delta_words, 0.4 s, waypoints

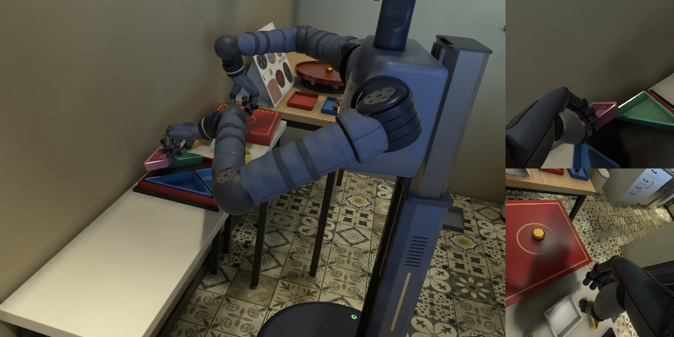R 8 553 1461, -19 98 -7, 93 20 31, 23, tips 15 28 124, 24 65 125, 6 66 125, -10 40 66, -22 39 60. L -168 597 1202, -35 93 10, 89 36 -26, 0, tips 15 -40 124, 24 -55 125, 6 -54 126, -10 -42 56, -22 -42 51. Base. Camera 679, 4 46 89, 100 -9 0

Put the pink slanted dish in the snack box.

R right 0 open 1t500500500i500500500r500500500l500500500 L down 29 tipnear 4 cw 2 open 1t501486495i499507498m499508496r500500500l500500500 B500500500
